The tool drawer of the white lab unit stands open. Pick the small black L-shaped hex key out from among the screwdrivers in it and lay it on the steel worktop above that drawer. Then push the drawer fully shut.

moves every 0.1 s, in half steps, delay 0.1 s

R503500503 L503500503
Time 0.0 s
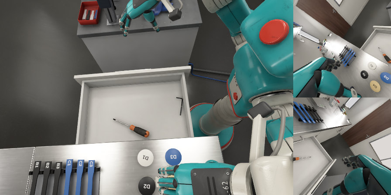C568 R489578325500600500400500494063t510492581i514569582m503570583r492570580l481569568e539575353 L509567249500600500600500506064t510508581i514431582m503430583r492430580l481431568e557573253

Rm500499500
Ri499500500m500487499r500493501l500499501
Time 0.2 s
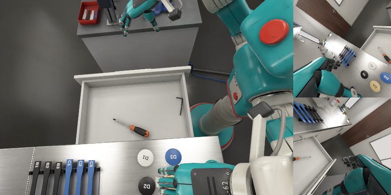C568 R489578325500600500400500494063t510492581i514569582m503570583r492570580l481569568e539575353 L508567249500600500600499506064t510508581i514431582m503430583r492430580l481431568e557573253

Rt500500499i497500499m500471490r500472496l501484505
Ri496500498m501464475r501461481l504464497
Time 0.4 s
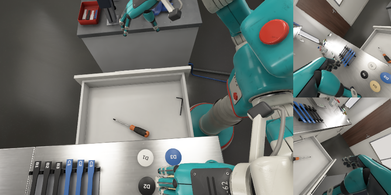C568 R489578325500600501400500494063t510492581i513569582m503562582r492566581l481568568e539575353 L508567249501600500600499506064t510508581i514431582m503430583r492430580l481431568e557573253

Rt500500498i497500498m502473472r502467465l505460479
Rm501488480r501484468l503475470
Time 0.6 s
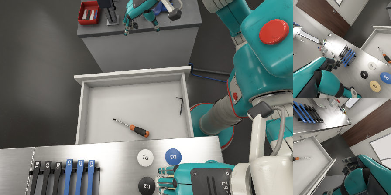C568 R489578325500600500400500494049t510493581i511568582m503535566r492535569l484541570e539575353 L508567249501600500600499506064t510508581i514431582m503430583r492430580l481431568e557573253

Rr501496482l501492476
Rm500499495l500501490
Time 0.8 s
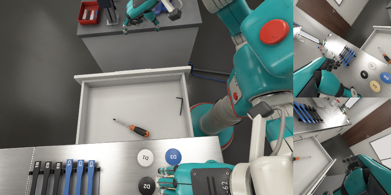C568 R489578325500600500400500494046t510493579i510569580m504529553r493526545l486525544e539575353 L508567249501600500600499506064t510508581i514431582m503430583r492430580l481431568e557573253

Rm500500496l500501495
R507510504500496500500t500506497i500491494
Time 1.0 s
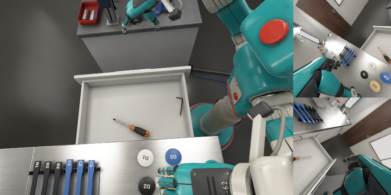C568 R489578325500600500400500494046t510493579i510569580m504529551r494526544l486526541e539575353 L508567249501600500600499506064t510508581i514431582m503430583r492430580l481431568e557573253

R511524505498490499500t500512493i500489493
R515548506496480499500t500511493i500490493
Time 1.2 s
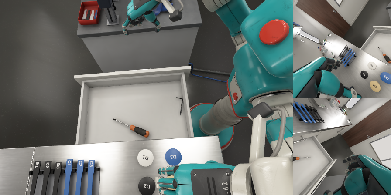C568 R490579325500600501400500492039t510496578i510563578m504529549r494526544l486526539e539576354 L509567249501600500600499506064t510508581i514431582m503430583r492430580l481431568e557573253

R521572506496470501500t500509495i501491497
R529592508496462501500t501510498i501491499
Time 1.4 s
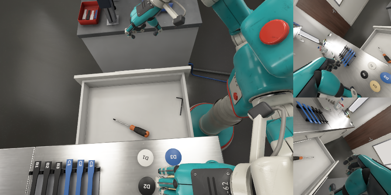C568 R491585326500600499401500484029t510504573i510557573m504529549r494526544l486526539e538578362 L509567249501600500600499506064t510508581i514431582m503430583r492430580l481431568e557573253

R535606509494456498500t500508500i500496500
R537612508495452497500t500511498i501491497m500500499r500501499e496564576
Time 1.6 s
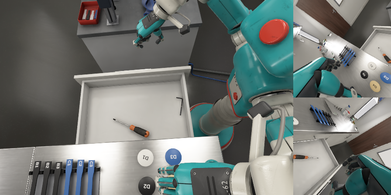C568 R494596326500600497405499469020t511510572i511551573m504529549r494526544l486526539e537583372 L508567249501600500600499506064t510508581i514431582m503430583r492430580l481431568e557573253

R537614508495450497500t500501500i501495500m501500500r500501500e501564565
R537616508495450497500i500496501m500500501e502570554
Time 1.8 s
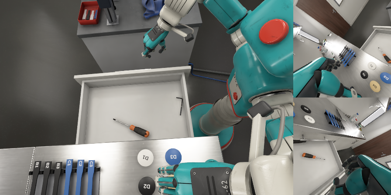C568 R499611327503600495414500449012t510516571i511546571m504529548r494527543l486526539e537593384 L509567249501600500600499506064t510508581i514431582m503430583r492430580l481431568e557573253

R536616505495450497500t500502500i500497500m500500501e505570545
R536616505497450495500t502518494i503485492m500500498r500500498l500500499e505566535
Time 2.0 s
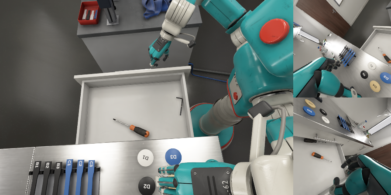C568 R501621328504600494422500437014t511513572i511545573m504529549r494527544l486526539e537597387 L509567249501600500600499506064t510508581i514431582m503430583r492430580l481431568e557573253

R535614507497452495500t500503500i500501500m500500499r500499500l500499500e507562527
R535614507497452495500i499505502
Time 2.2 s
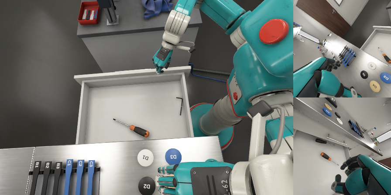C568 R506636329508600494438500421000t511524570i513537569m504529548r494527543l486526539e538607392 L508567249501600500600499506064t510508581i514431582m503430583r492430580l481431568e557573253

R533614507497452495500m500500501r500500501
R534614505497450495500t500496501
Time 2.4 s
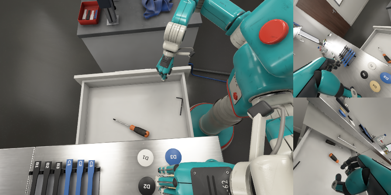C568 R509649329511599495454500411009t511518572i511545573m504529548r494526544l486525539e539614394 L509567249501600500600499506064t510508581i514431582m503430583r492430580l481431568e557573254

R534614505497452495500
R532614504497454495500
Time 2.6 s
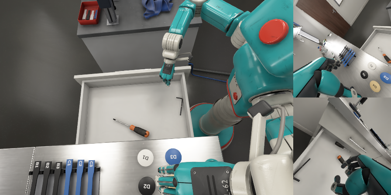C568 R512658330513599495466500406010t511517572i511545573m504529549r494526544l486525539e539617394 L509567249501600500600499506064t510508581i514431582m503430583r492430580l481431568e557573254

R529612506499460496500e489550480
R524604504501468496500e489546478
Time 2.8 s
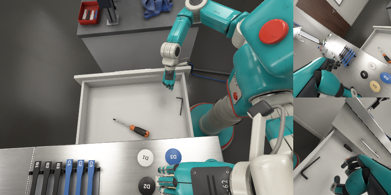C568 R516674331516599497485500401011t511516572i511546573m504529549r494527544l486525539e539625393 L508567249501600500600499506064t510508581i514431582m503430583r492430580l481431568e557573253

R516596502501476498500e490544477
R510576501500486500500
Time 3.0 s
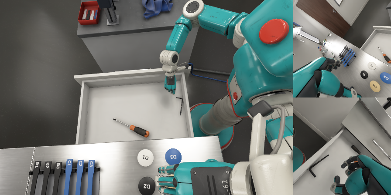C568 R517682331517598499493500400011t511516572i511546573m504529549r494527544l486525539e538628392 L509567249501600500600499506064t510508581i514431582m503430583r492430580l481431568e557573253

R506548502
R504526501
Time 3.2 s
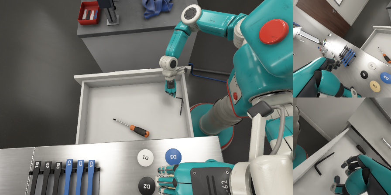C568 R518689331518598499497500400011t511516572i511546573m504529549r494527544l486525539e537632389 L508567249501600500600499506064t510508581i514431582m503430583r492430580l481431568e557573253

R502512501
hold
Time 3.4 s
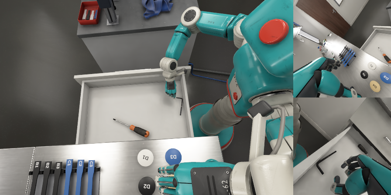C568 R518692331517598499497500400011t511516572i511546573m504529549r494527544l486525539e537634389 L509567249501600500600499506064t510508581i514431582m503430583r492430580l481431568e557573253

hold
hold
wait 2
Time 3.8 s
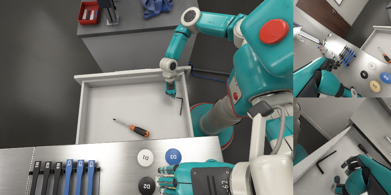C568 R518692331517599499497500400011t511516572i511546573m504529549r494527544l486525539e537634388 L509567249501600500600499506064t510508581i514431582m503430583r492430580l481431568e557573253

R504498501
hold
R504498499
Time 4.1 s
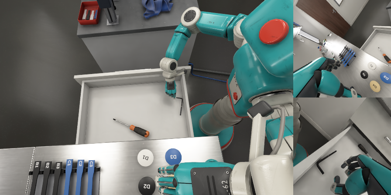C568 R518692331517598499496500400011t511516572i511546573m504529549r494527544l486525539e537634388 L508567249501600500600499506064t510508581i514431582m503430583r492430580l481431568e557573253

hold
hold
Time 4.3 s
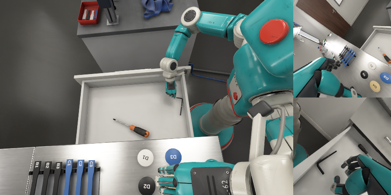C568 R519692331517598499496500400011t511516572i511546573m504529549r494527544l486525539e537634389 L509567249501600500600499506064t510508581i514431582m503430583r492430580l481431568e557573253

R504500501
R511508499500498500500
R519518497
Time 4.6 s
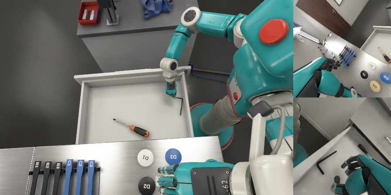C568 R519692331517599499497500400011t511516572i511546573m504529549r494527544l486525539e538634389 L508567249501600500600499506064t510508581i514431582m503430583r492430580l481431568e557573253

R528532497500498500500
R532542496500498500500
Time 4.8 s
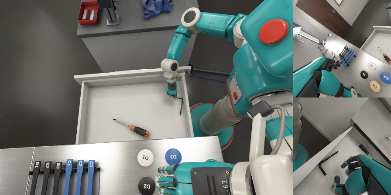C568 R520694331517598499497500400011t511516572i511546573m504529549r494527544l486525539e538635388 L508567249501600500600499506064t510508581i514431582m503430583r492430580l481431568e557573253

R526544497500498500500
R515538498
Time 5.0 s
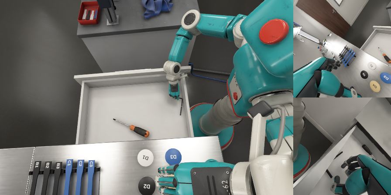C568 R524700330517598500498500400011t511516572i511546573m504529549r494527544l486525539e539639387 L509567249501600500600499506064t510508581i514431582m503430583r492430580l481431568e557573253

R506530500
R502522501
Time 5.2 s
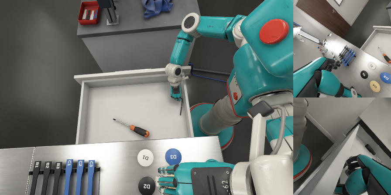C568 R525703330517598500499500400011t511516572i511546573m504529549r494527544l486525539e539640387 L509567249501600500600499506064t510508581i514431582m503430583r492430580l481431568e557573253

R502512501
hold
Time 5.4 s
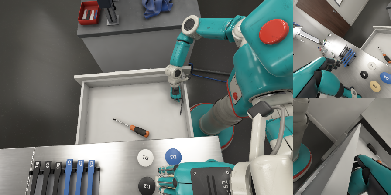C568 R525705330517598500499500400011t511516572i511546573m504529549r494527544l486525539e539641386 L508567249501600500600499506064t510508581i514431582m503430583r492430580l481431568e557573253

hold
Rt501506500i501495500
hold
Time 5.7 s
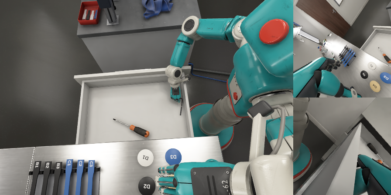C568 R525706330517598500498500400011t511516572i511545573m504529549r494527544l486525539e539642386 L509567249501600500600499506064t510508581i514431582m503430583r492430580l481431568e557573253

hold
Rt500502500i500495500
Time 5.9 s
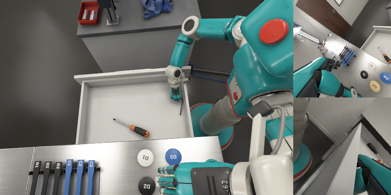C568 R525706330517598500499500400005t511520572i512542573m504529549r494527544l486525539e539642386 L509567249501600500600499506064t510508581i514431582m503430583r492430580l481431568e557573253

hold
Rt499501500i500495500
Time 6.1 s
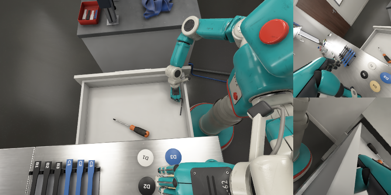C568 R525706330517598500499500400002t512522572i512540573m504529549r494527544l486525539e539642386 L508567249501600500600499506064t510508581i514431582m503430583r492430580l481431568e557573253

Rt500502500i501495500
Rt500503500i501495500
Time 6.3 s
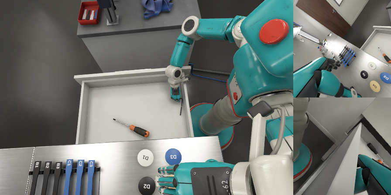C568 R525706330517598500499500400001t511522572i512537573m504529549r494527544l486525539e539642386 L509567249501600500600499506064t510508581i514431582m503430583r492430580l481431568e557573253

Rt500499500i500499500
Rt500503498i500497498r500500499
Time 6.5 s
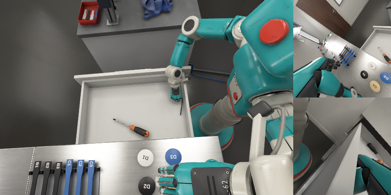C568 R525706330517598500499500400000t511523572i513535573m504529549r494527544l486525539e539642386 L509567249501600500600499506064t510508581i514431582m503430583r492430580l481431568e557573253

R502498501t501505497i501496496m500500498r500500498l501501499
R502490501i501496497l501500498
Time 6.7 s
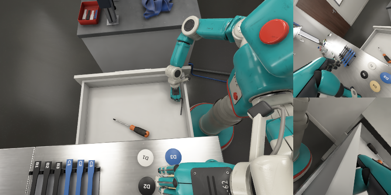C568 R525706330517598500499500400000t511523572i512535573m504529549r494527543l486525539e539642386 L509567249501600500600499506064t510508581i514431582m503430583r492430580l481431568e557573253

R500478500t501506498i501495498m500500498r500500498
R496464499i501494497m500500498r500500498l500500498
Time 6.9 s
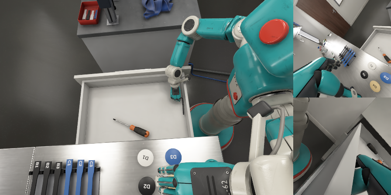C568 R525705330517598500499500400000t512524571i513534572m504529547r494527542l486526538e539641386 L508567249501600500600499506064t510508581i514431582m503430583r492430580l481431568e557573253

R492450500t501507497i501493496m500500498e490472508
R488438499t501508496i501492495m500500498r500500498l500500498e489464510
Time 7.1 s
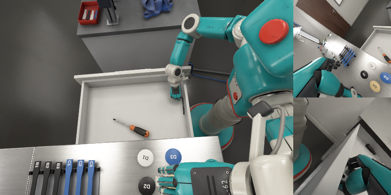C568 R525702330517598500499500400000t512524572i513535573m504529546r494527541l486525537e539639387 L509567249501600500600499506064t510508581i514431582m503430583r492430580l481431568e557573253

R486432498t501506498i501494497m500500498l500500498
R492454500t500503499i500496498m500500498l500501499
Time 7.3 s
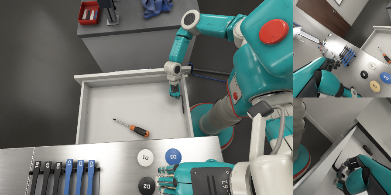C568 R523695330517598500499500400000t511524572i513535573m504529545r494527540l486526536e538635388 L508567249501600500600499506064t510508581i514431582m503430583r492430580l481431568e557573253

Rr500501499
Ri498495497
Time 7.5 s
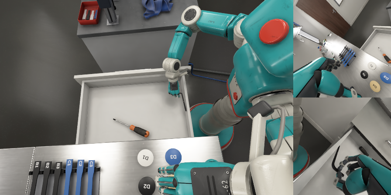C568 R522690330517599500499500400000t512524572i515534574m504529544r494526539l486526535e538633389 L509567249501600500600499506064t510508581i514431582m503430583r492430580l481431568e557573253

Ri501495497m500500501
R502498499
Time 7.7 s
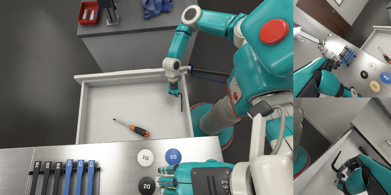C568 R522690330517598500499500400000t511524572i512535574m504529543r494527539l486527535e538633389 L508567249501600500600499506064t510508581i514431582m503430583r492430580l481431568e557573253

hold
R503492497
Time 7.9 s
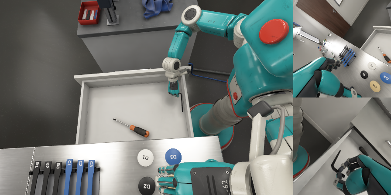C568 R522690330517598500499500400000t511524572i513535574m504529544r494527538l486527535e538633389 L508567249501600500600499506064t510508581i514431582m503430583r492430580l481431568e557573253

R502478492
R503458482499500502500
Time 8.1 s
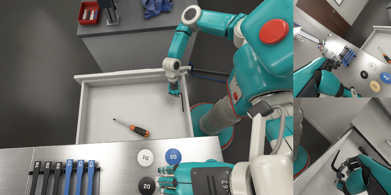C568 R522689329517598500498500400000t511524572i513535574m504529544r494527538l486527535e537632389 L508567249501600500600499506064t510508581i514431582m503430583r492430580l481431568e557573253

R505434472500500506500
R507416467500500506500
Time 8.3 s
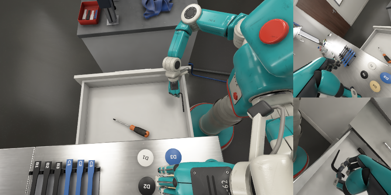C568 R522685328517599500499500400000t511524572i513535574m504529544r494527538l486527535e537631389 L508567249501600500600499506064t510508581i514431582m503430583r492430580l481431568e557573253

R508404463500500506500t502504499r499500501
R509398459500500506500e477450484
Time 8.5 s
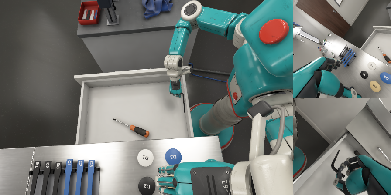C568 R522676325514599500499500400000t511524572i513535574m504529544r494527538l486527535e536627389 L509567249501600500600499506064t510508581i514431582m503430583r492430580l481431568e557573253

R509396459498500508500e477446477
R509396457498500508500
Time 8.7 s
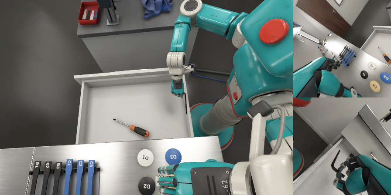C568 R523665320512599500498500400000t512524572i513535574m504529544r493527539l486527535e533622388 L509567249501600500600499506064t510508581i514431582m503430583r492430580l481431568e557573253

R509396459500500506500t501504498i500495496
R509396459500500506500
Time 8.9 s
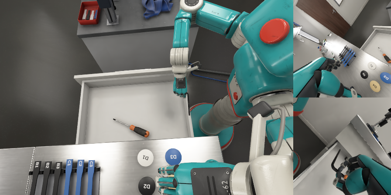C568 R523654316509600500499500400000t512524572i513535574m504529544r493527539l486527535e531616385 L509567249501600500600499506064t510508581i514431582m503430583r492430580l481431568e557573253

R509396459500500508500
R508400455i501496497
